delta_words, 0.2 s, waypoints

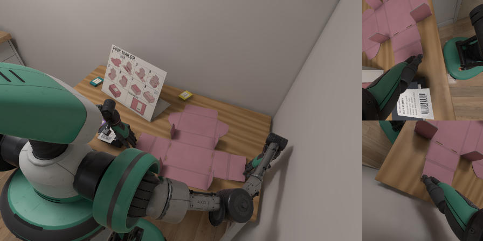R 435 861 456, 54 77 -34, -66 64 40, 27, tips 56 103 74, 26 144 97, -1 147 109, -17 145 97, -40 124 84. L -272 873 625, -51 86 -3, -86 -51 -7, 26, tips 55 -104 75, 27 -143 97, 0 -148 108, -17 -145 97, -40 -125 83. Base. Camera 937, 5 74 67, 100 -6 0

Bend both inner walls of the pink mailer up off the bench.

R left 12 up 18 away 2 tipaway 1 tipleft 2 open 5t501500500m501513485r500499500l500500500 L right 7 up 8 near 5 cw 1 tipright 8 open 4t500500500i500500500m503489489r500501501l500500500 B500500500
